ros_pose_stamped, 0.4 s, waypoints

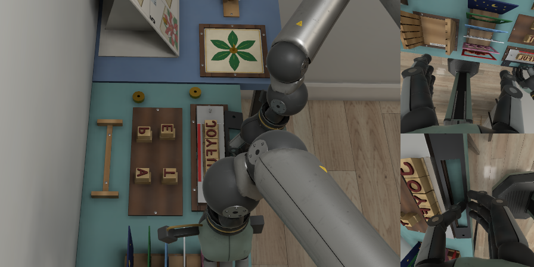R 374 -351 10, 23 -2 -97, -97 7 -23, 2, tips 0 -11 145, 23 9 147, 0 9 147, -23 9 147. L 484 -28 251, 0 0 -100, 0 -100 0, 126, tips 0 76 145, 23 -74 147, 0 -74 147, -23 -74 147. Base. Camera 597 361 1214, -9 -54 -84, -99 9 5
right_pose: {position: {x: 0.3743, y: -0.3510, z: 0.0098}, orientation: {x: -0.675, y: 0.728, z: -0.084, w: 0.078}}
right_gripper: {position: 0.0023}
right_thumb: {thumb_x: 0.0000, thumb_y: -0.0108, thumb_z: 0.1452}
right_index: {index_x: 0.0230, index_y: 0.0092, index_z: 0.1467}
right_middle: {middle_x: 0.0000, middle_y: 0.0092, middle_z: 0.1466}
right_ring: {ring_x: -0.0230, ring_y: 0.0092, ring_z: 0.1465}
left_pose: {position: {x: 0.4843, y: -0.0282, z: 0.2509}, orientation: {x: -1.000, y: 0.000, z: 0.001, w: 0.001}}
left_gripper: {position: 0.1261}
left_thumb: {thumb_x: 0.0000, thumb_y: 0.0757, thumb_z: 0.1449}
left_index: {index_x: 0.0230, index_y: -0.0741, index_z: 0.1465}
left_middle: {middle_x: 0.0000, middle_y: -0.0741, middle_z: 0.1465}
left_ring: {ring_x: -0.0230, ring_y: -0.0741, ring_z: 0.1465}
base: {forward: 0.0000, left: 0.0000, turn_left: 0.000}

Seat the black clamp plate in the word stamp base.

right_pose: {position: {x: 0.3768, y: -0.3130, z: 0.0088}, orientation: {x: -0.676, y: 0.728, z: -0.083, w: 0.078}}
right_gripper: {position: 0.0000}
right_thumb: {thumb_x: 0.0000, thumb_y: -0.0049, thumb_z: 0.1429}
right_index: {index_x: 0.0230, index_y: 0.0066, index_z: 0.1456}
right_middle: {middle_x: 0.0000, middle_y: 0.0059, middle_z: 0.1452}
right_ring: {ring_x: -0.0230, ring_y: 0.0065, ring_z: 0.1454}
left_pose: {position: {x: 0.4846, y: -0.0279, z: 0.2506}, orientation: {x: -1.000, y: 0.000, z: 0.002, w: 0.001}}
base: {forward: -0.0001, left: 0.0000, turn_left: 0.000}
